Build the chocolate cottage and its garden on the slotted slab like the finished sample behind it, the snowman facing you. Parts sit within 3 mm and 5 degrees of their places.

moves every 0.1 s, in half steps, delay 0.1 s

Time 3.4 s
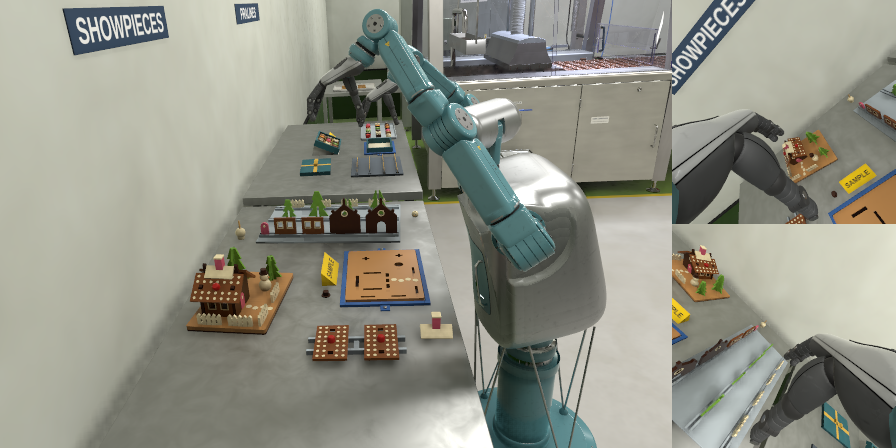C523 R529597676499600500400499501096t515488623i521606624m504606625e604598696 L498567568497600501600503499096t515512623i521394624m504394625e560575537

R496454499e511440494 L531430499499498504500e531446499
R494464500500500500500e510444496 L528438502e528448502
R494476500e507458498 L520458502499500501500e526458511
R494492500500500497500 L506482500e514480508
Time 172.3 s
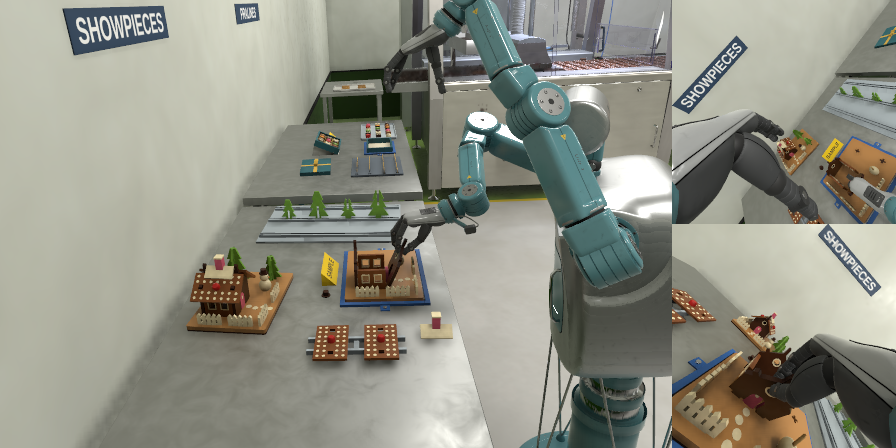C523 R535657558453588502412453501002t516538624i521555626m505556625e598598623 L543553551494600502595506470096t515512623i521394624m504394625e596561504

R483494501500500480500
R480494500500500480500
R480494500499500478500
R480494500499500478500e501480487
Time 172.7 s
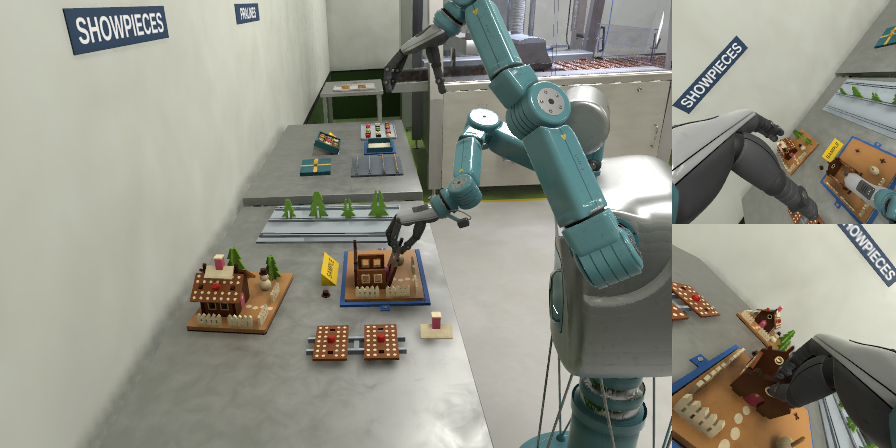C523 R532656558466594502406466501002t516538624i521555626m505556625e599595621 L543553551494600502595506470096t515512623i521394624m504394625e596561504

R480494500499500478500 Le508498503
R480494500498500481500
R485498500498500486500
R487504501500500489500
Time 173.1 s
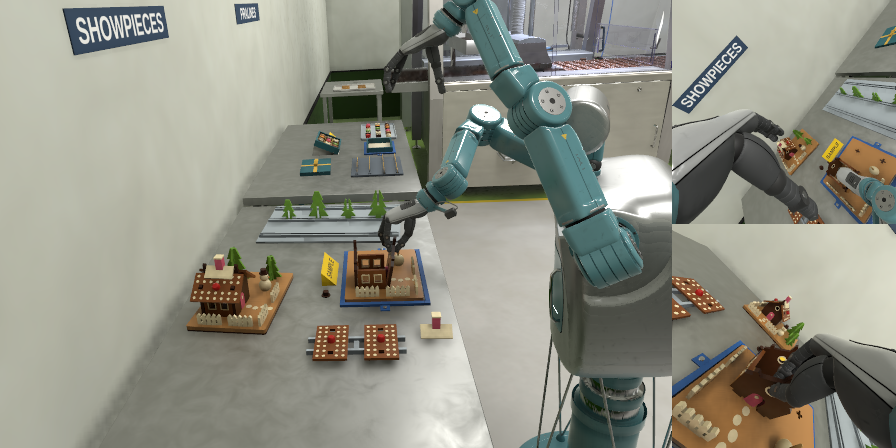C523 R529655558479598501402479501002t516537624i521555626m505556625e598592619 L543553551494600502595506470096t515512623i521394624m504394625e597561505

R491506500500500491500
R494504501499500494500t501515495m499495498
R496500500
hold
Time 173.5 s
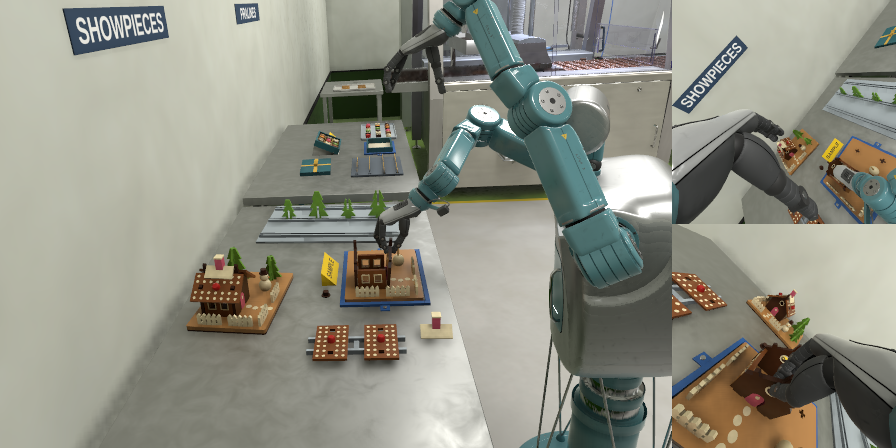C523 R527656558486599501401486501002t516537624i521555626m504556625e597593617 L543553551494600502595506470096t515512623i521394624m504394625e597561505

hold
R500500500
hold
hold
R498500501501500497500
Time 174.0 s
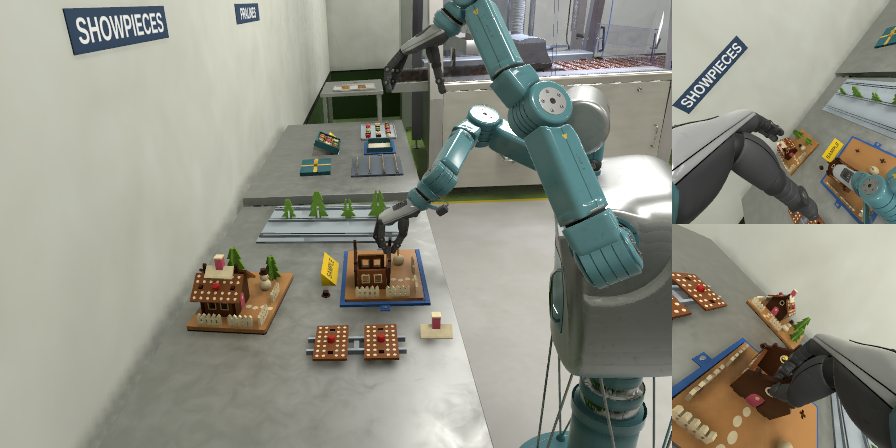C523 R527656558486599500401486501002t516537624i521555626m503555625e597593617 L543553551494600502595506470096t515512623i521394624m504394625e597561505

R496502500500500496500
R493502499499500494500
R493502499499500494500
R491502500500500491500
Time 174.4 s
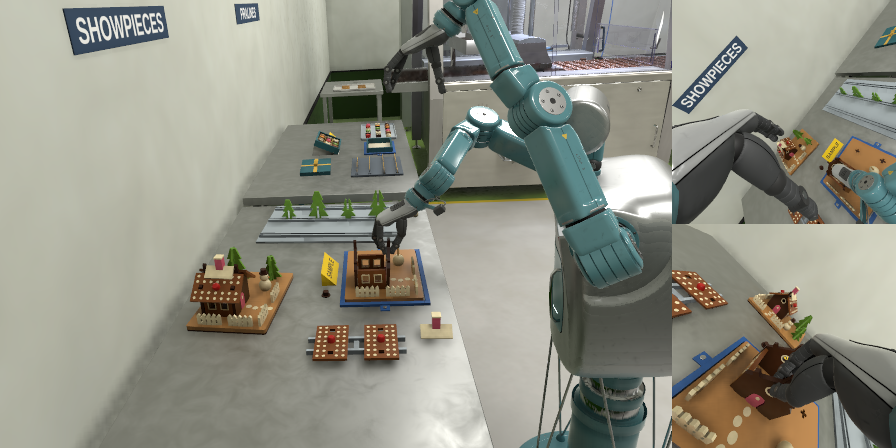C523 R526657558490599500401490502002t516537624i521555626m503555625e596593617 L543553551494600502595506470096t515512623i521394624m504394625e597561505

R491502500
R494502501500500496500
Rt500508498i500495498m500498499
Rt501500500i500499500m500499500
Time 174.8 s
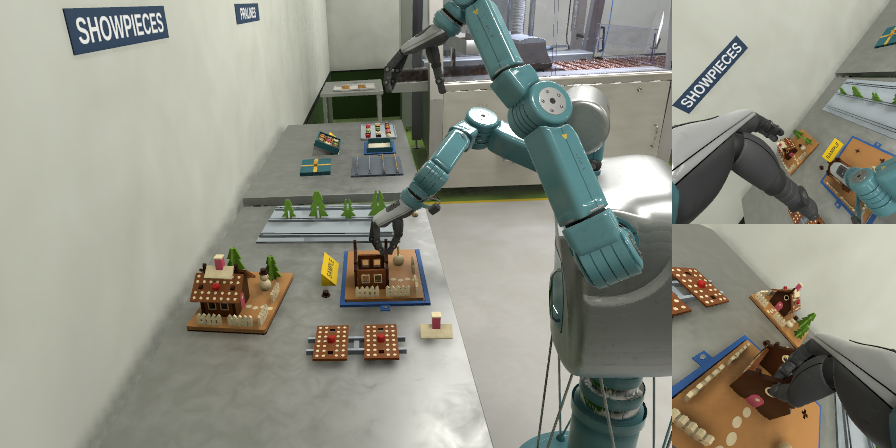C523 R524657558494600501400494502002t516537624i521555626m503555625e595594615 L543553551494600502595506470096t515512623i521394624m504394625e597561505

Rt500499500i500501500m500501500
Rt500499500i500502500m500502500
Rt500498500i500502500m500503500
Rt500498500i500503500m500503500
Rt500495500i500505500m500505500
